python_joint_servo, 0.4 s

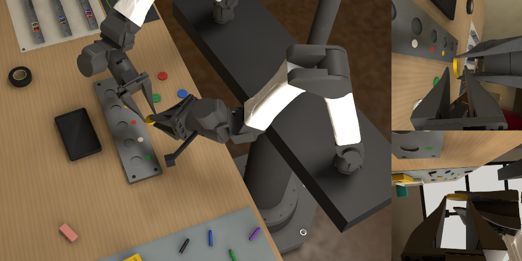R joints 17 34 89 37 29 -55, 448 -42 112, -10 89 -45, -98 -2 19, 29. L joints 33 22 135 -42 58 -100, 441 -16 110, 35 -87 -35, 20 -30 93, 22. Camera 771 685 1231, -30 -47 -83, -86 50 3
right.servo_j([0.299, 0.594, 1.551, 0.646, 0.499, -0.961])
right.gripper.move(0.029)
left.servo_j([0.582, 0.379, 2.357, -0.736, 1.008, -1.739])
left.gripper.move(0.022)

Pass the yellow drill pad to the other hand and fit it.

right.servo_j([0.298, 0.594, 1.550, 0.645, 0.499, -0.962])
right.gripper.move(0.027)
left.servo_j([0.583, 0.385, 2.357, -0.745, 1.013, -1.734])
left.gripper.move(0.004)
